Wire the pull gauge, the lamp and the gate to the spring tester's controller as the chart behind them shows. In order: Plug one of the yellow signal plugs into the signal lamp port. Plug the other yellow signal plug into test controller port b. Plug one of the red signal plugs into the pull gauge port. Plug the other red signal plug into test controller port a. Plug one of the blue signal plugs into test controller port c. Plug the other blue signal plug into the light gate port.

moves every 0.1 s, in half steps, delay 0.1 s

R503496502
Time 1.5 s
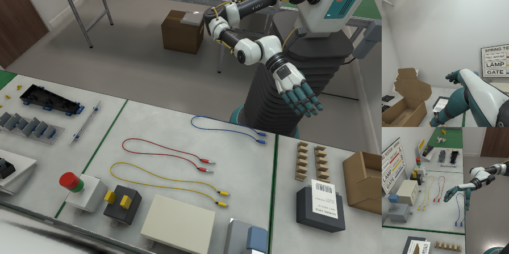C556 R593618352569553451471458414096t515488623i521606624m504606625r487607622l472604602e530618465

Rm500498500
Ri498500500m500481499r500489501l500498501
Ri496500500m500456485r500458494l502476507
Ri495500500m502444462r502436467l506446496
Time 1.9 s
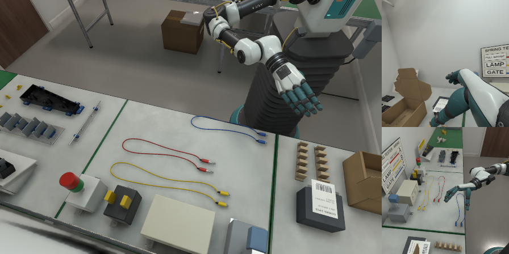C556 R593617352569553451471458414092t515488623i519606624m504585623r487591622l472598605e530618465

Rm502458456r503448447l507438468
Ri498500500m502482468r502476456l504462454
Rl502488462
Rm500499494l500500484
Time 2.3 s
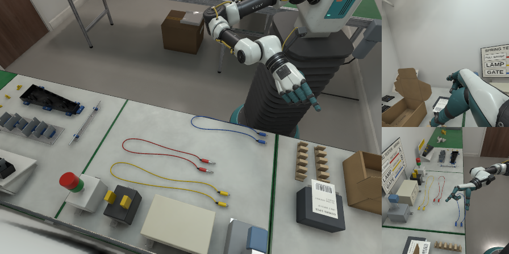C556 R593617352569553451471458414072t515488623i516605624m506544579r490540571l478539565e530618465

Rm500500496r500501495l501500495
R504490500r500500498
R504474500m500500498r500500498e502486501
R503456502r500500498l500500499e503474502
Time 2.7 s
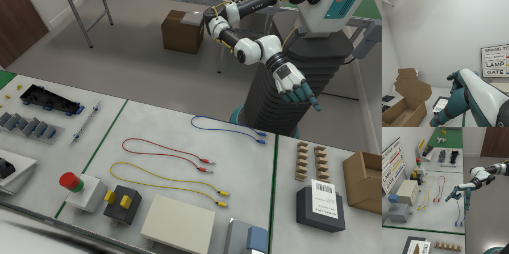C556 R593616352569553451471458414072t515488623i516605624m506544575r490540568l479539560e530617464

R505440503r500500498e505462503
R505442503e508464502
R506448501e508468502
R503460499e510472503
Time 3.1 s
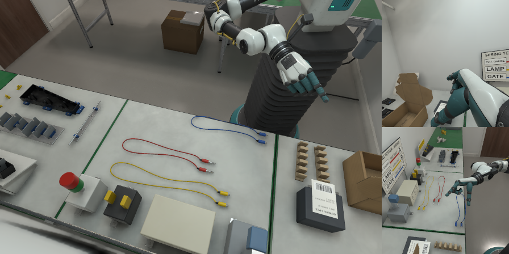C556 R593606353569553451472458414072t515488623i516605624m506544574r490540566l479539559e531611464

R503478499e509482505
hold
R504500500
hold
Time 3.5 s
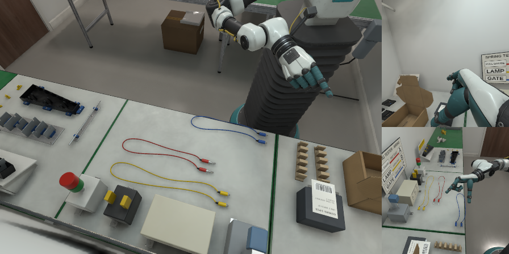C556 R593604352569553451471458414072t515488623i516605624m506544574r490540566l479539559e532609465

hold
hold
B500499500
B502494502
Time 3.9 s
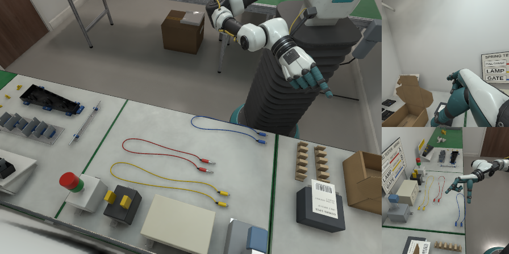C556 R593603352569553451471458414072t515488623i516605624m506544574r490540566l479539559e532609465

B504485505
B507476507
B510467510
B513460512
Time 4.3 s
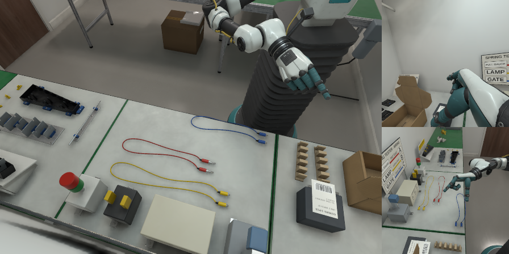C556 R588603350570553452473457414072t515488623i516605624m506544574r490540566l479539559e527609462

B514453514
B516448516
B517444518
B518440518
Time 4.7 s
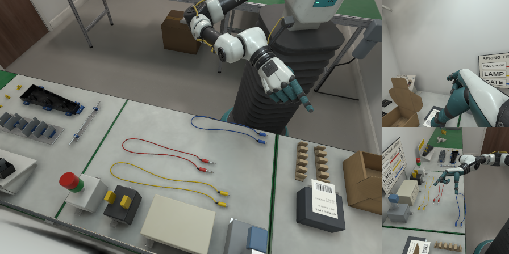C556 R572603338572553455477458412072t515488623i516605624m506544574r490540566l479539559e505609446

B519439518
B519440518
B518441518
B517442518
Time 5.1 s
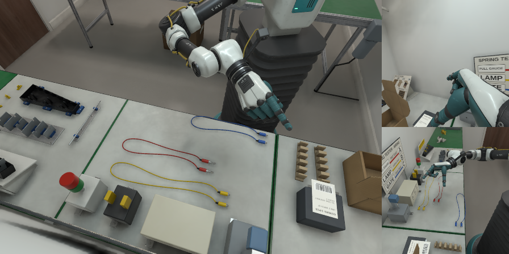C556 R556603325574553459481458411072t515488623i516605624m506544574r490540566l479539559e483609430

B516448516
B514454514
B512460513
B510467511
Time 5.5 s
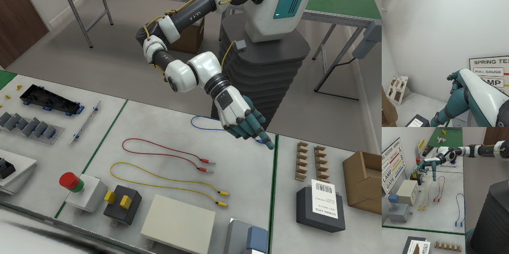C556 R543603314576553462485458411072t515488623i516605624m506544574r490540566l479539559e466609416

B507476507
B504485504
hold
hold
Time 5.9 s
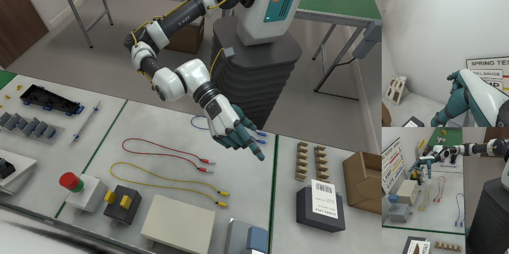C556 R539603310577553464487458410072t515488623i516605624m506544574r490540566l479539559e460609410

hold
hold
hold
hold
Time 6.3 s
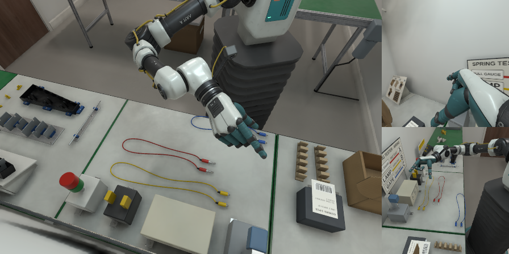C556 R539603311576553463487458410072t515488623i516605624m506544574r490540566l479539559e460609411

hold
hold
hold
R507500504505500491500t500506502i500494502
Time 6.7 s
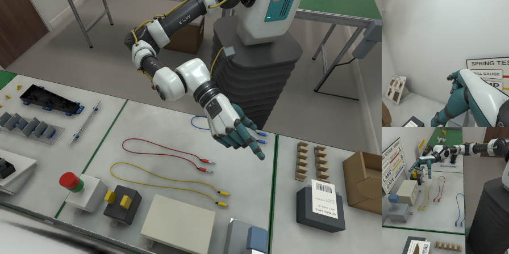C556 R539603311576553463487458410072t515488623i516605624m506544574r490540566l479539559e460609411

R510502503512500484500t500512501i500489501
R511508504519500472500i500488501
R515508506524500463500t500511499i500489496
R517512507528500456500t500509495i500488489
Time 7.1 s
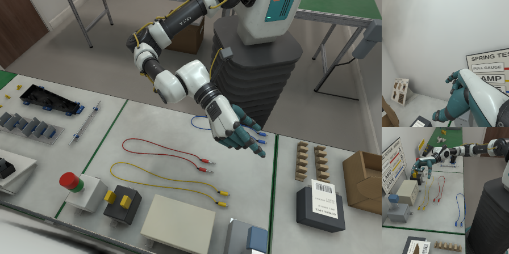C556 R541605311584544469481470407052t515500624i516591625m506544574r490540566l479539559e462613411

R517510507533502452500t500511489i500487483
R515510506534502450500t501512484i501489486
R515510506534500450500t501510487i501490493
R511512504534500450500t501512492i501490498
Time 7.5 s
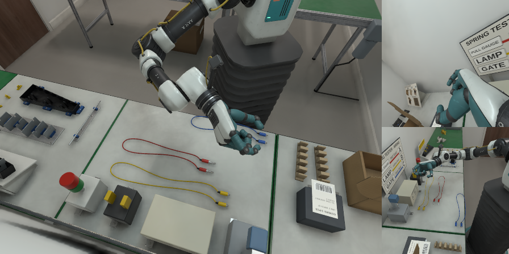C556 R543606313594521475475498403029t516515609i516575608m506544574r490540566l479539559e465620413

R510512503534500450500t500510497i501489500
R508512502534502450500t501511499i501495500
R508512502534502450500t500505500i500499500
R506512501534500450500t500501498i501495497m500500499r500501499l500501499
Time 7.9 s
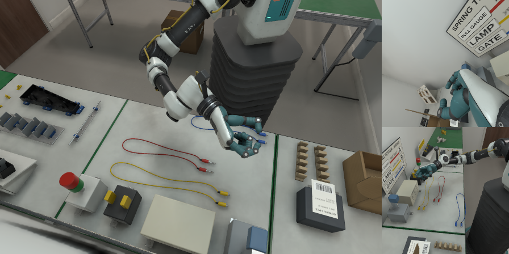C556 R545608313597495476478526406013t517527607i517567608m506544574r490540566l479539559e470627415

R503512502534500450500t500498500i500498500m501500500r500501500l500501500
R502514501533500452500t500501500
R500516500536502451500t501503501m500500501l501500501
R498518499534500450500t501507498i501493497m500500499r500500499l501500500
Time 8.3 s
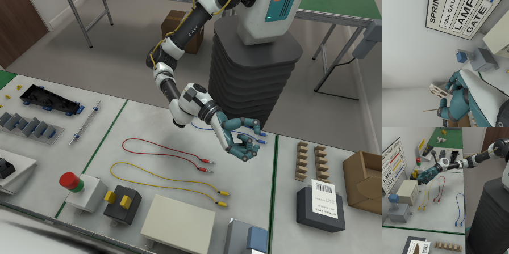C556 R544610313591470472491552415011t517528607i518565608m507543574r490541566l478540559e475634418

R498518499534500450500t502514494i503486493m500500497r500500497l500500498
R497522498534500450500t500500501i500501500m500500501r500499500l500499500
R496524500535502453500t500496502m500500502
R494526499536502451500t499493503i498509504l500500501
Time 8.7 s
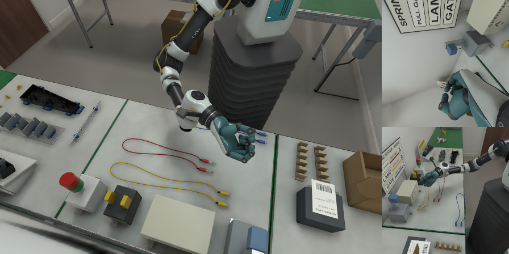C556 R543614312578450462510569429004t518533606i518561606m507543574r490540566l479539559e480640421

R494526499533500452500
R494528499534500450500
R493532500534500450500
R493534500534502450500
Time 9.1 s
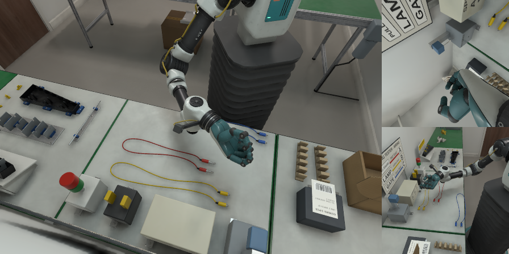C556 R540619311559437449534576445009t517530606i518564608m507543575r490540566l478539559e486645425

R493534500531502451500
R493534500530502453500
R493534500529500454500
R495534501527500458500
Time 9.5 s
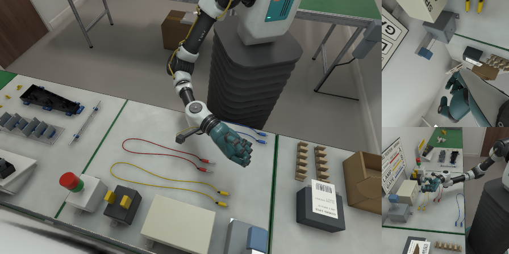C556 R537626311538433436557572460009t517530606i518564608m507543575r490540566l478539559e492649429

R496530502523500465500
R499518502515500479500
R500506500506500490500
R502498501
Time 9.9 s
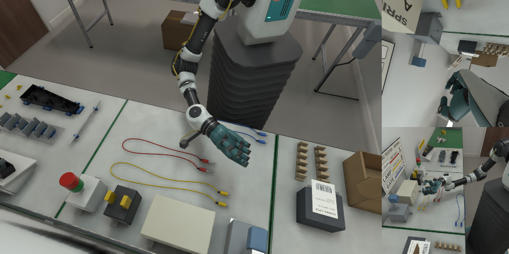C556 R536630311527435429569565467009t517530606i518564608m507543575r490540566l478539559e495651432

R502496501500500500500
hold
hold
hold
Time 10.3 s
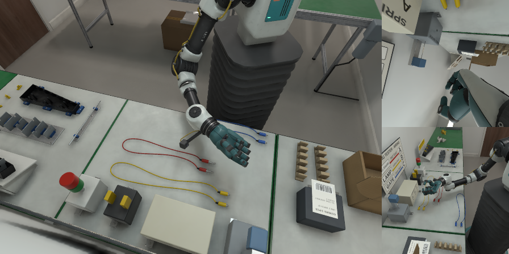C556 R536630311527435429569565467009t517530606i518564608m507543575r490540566l478539559e495651432

hold
hold
R504494500
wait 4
R503498499501502498500
R498498496503504495500
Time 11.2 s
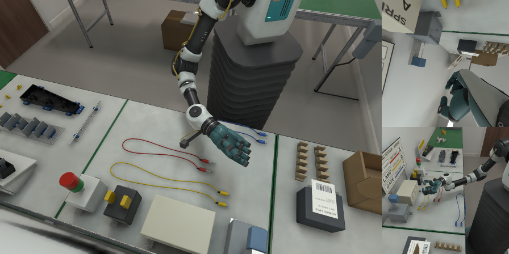C556 R536630311527435429569565467009t517530606i518564608m507543575r490540566l478539559e495651432

R492498490507508492500
R484498484510512487500
R478498478514516480500
R470502473518522473500
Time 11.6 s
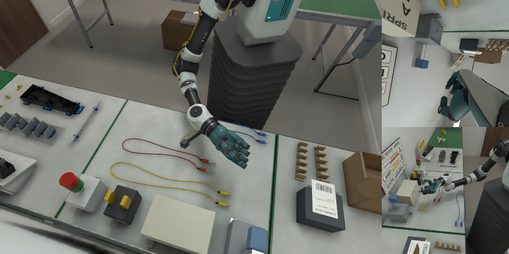C556 R533630308517438423572561466009t517530606i518564608m507543575r490540566l478539559e497651431

R463506472521526468500
R456512472524530463500
R452516472525532457500
R448524474528536452500
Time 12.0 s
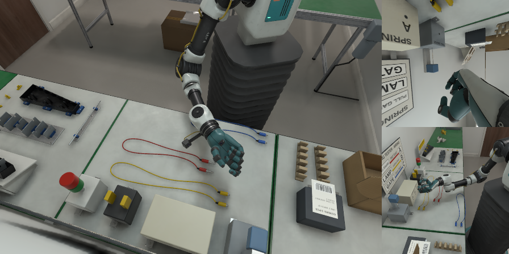C556 R523633302489449415578549461009t517530606i518564608m507543575r490540566l478539559e500653430

R448532479531538444500
R444538481536536431500
R445542484535532416500
R448546486536530403500
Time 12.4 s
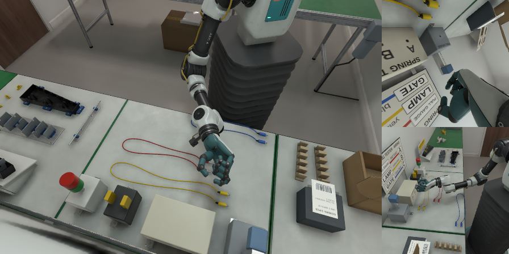C556 R511641298454481413584523451009t517530606i518564608m507543575r490540566l478539559e505654429

R457554491536530398500
R470560496537532394500
R481560501537532394500
R494554503534530395500
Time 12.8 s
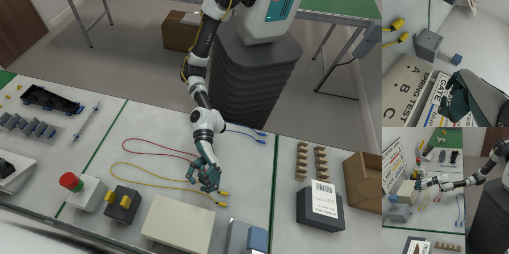C556 R504655297444537426574482435009t517530606i518564608m507543575r490540566l478539559e505654425

R504544505532528398500
R515538506530526402500
R521534508532526405500
R526528511532526410500
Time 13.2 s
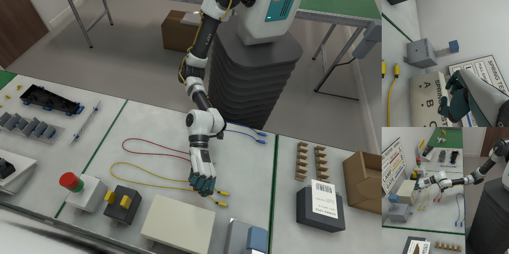C556 R506665299471579446540459418009t517530606i518564608m507543575r490540566l478539559e502652422

R532522512534526415500
R534516513535526421500
R536510514534524427500
R535506516533524436500
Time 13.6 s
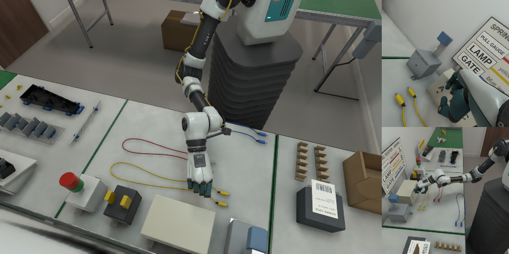C556 R514670302511594467505466406009t517530606i518564608m507543575r490540566l478539559e499650418

R532502517531522444500
R530500516528518452500
R527498513524516459500
R523498511523512465500
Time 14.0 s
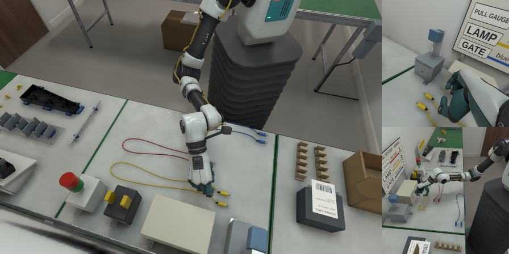C556 R520671305539590481484486402009t517530606i518564608m507543575r490540566l478539559e497649417

R517496510519510472500
R514494508514508480500
R510494506510506487500
hold
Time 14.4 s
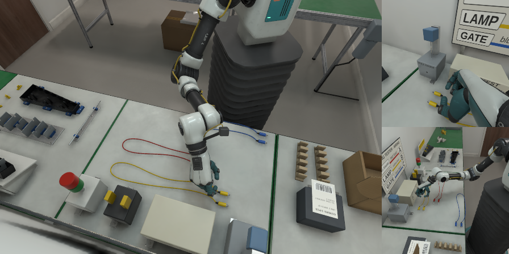C556 R524670307551585487477499403009t517530606i518564608m507543575r490540566l478539559e496648416

hold
hold
R501514503
R498534503
R498564503
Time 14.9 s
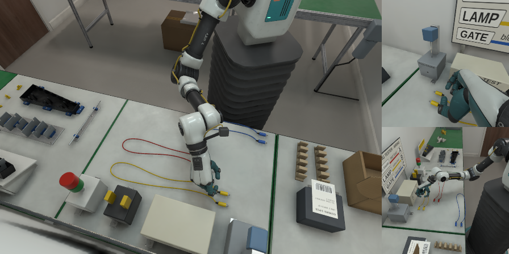C556 R524672307552585488477500403009t517530606i518564608m507543575r490540566l478539559e496648416

R497580501
R502574501
R506552501
R506522501
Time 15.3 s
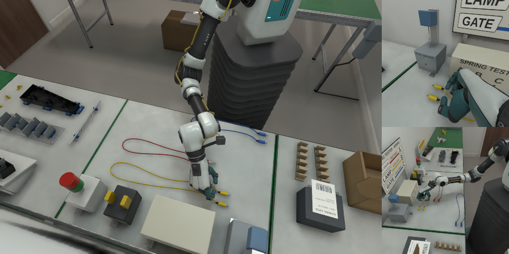C556 R523684307552585488477500403009t517530606i518564608m507543575r490540566l478539559e500650417

hold
hold
hold
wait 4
R512500500501500503500
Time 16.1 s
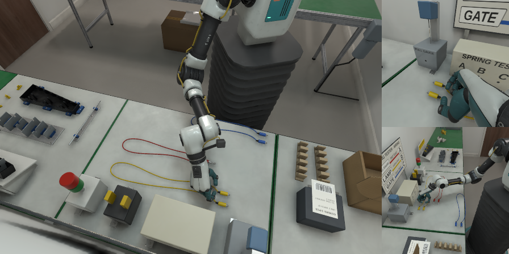C556 R524688307552585488477500403009t517530606i518564608m507543575r490540566l478539559e501651418

R524504498501500505500
R534512497504502509500
R537516496502504513500
R532520498503504511500
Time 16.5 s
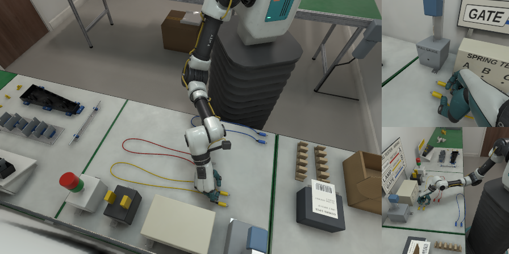C556 R528690306547587489476500403009t517530606i518564608m507543575r490540566l478539559e509653416

R522522499502502508500
R511520502
R505516503
R501512505
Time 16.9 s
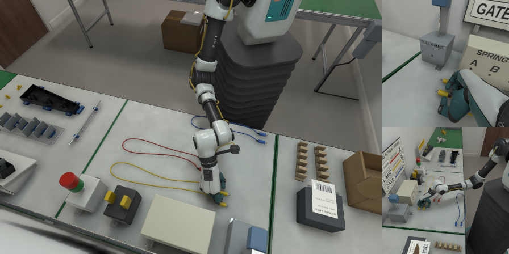C556 R531694306544589489475501403009t517530606i518564608m507543575r490540566l478539559e514654416

R502510508
R502508508
R503508506
hold
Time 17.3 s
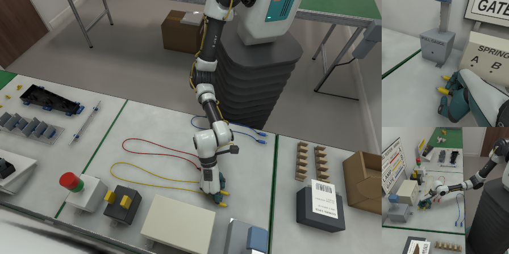C556 R531696307544589489475500403009t517530606i518564608m507543575r490540566l478539559e514655417

hold
hold
Rt500505500i500495500
hold
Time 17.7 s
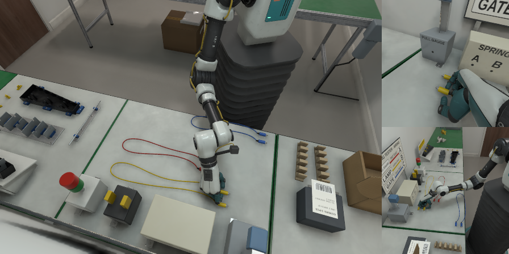C556 R531697307544589489475500403008t518530606i518564608m507543575r490540566l478539559e515655417

hold
Ri501495500
Rt500498499i500498499m500500499
Rt500502498i501495498m500500497r500501498l501500499
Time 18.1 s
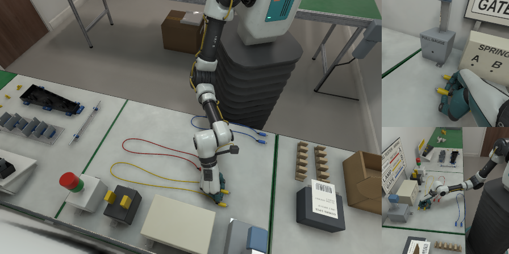C556 R531697307544589489475500403003t518533606i518559608m507543574r490540566l478539559e515655417

Rt501506497i501493497r500500497l501500497
Rt501504499i501496499m500500497
Rm500500497r500500497
Rt500502499m500500497r500500497l500500498
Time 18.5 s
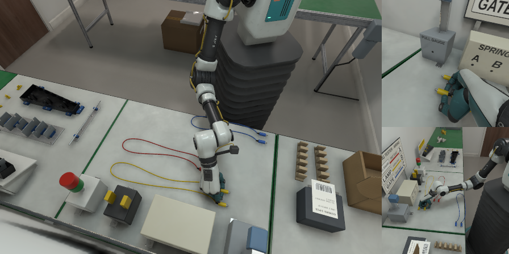C556 R531697307544589489475500403002t518534606i519558608m507544571r490540563l479539556e515655417

Rm500500497l500500498
Rm500500497r500500497l500501498
hold
Rm500501498r500501498l500501498
R502494501
R502488501
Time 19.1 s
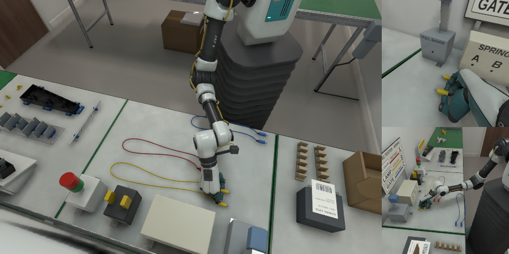C556 R531697307544589489475500403002t518534606i519558608m507544566r490540559l478541553e515655417

R496478502r500502499
R483468506498502499500
R460458513499510495500
R431452519495522488500
